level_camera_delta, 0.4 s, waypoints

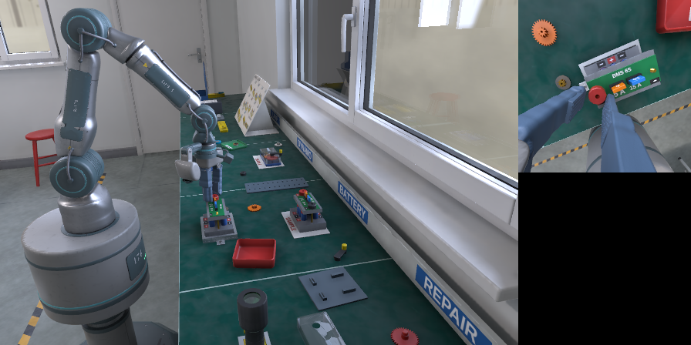R -184 533 1078, -3 100 -7, -47 -8 -88, 31. Base. Camera 629, -2 39 92, 100 5 0

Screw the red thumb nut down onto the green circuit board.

R501501510501562500489 B500500500
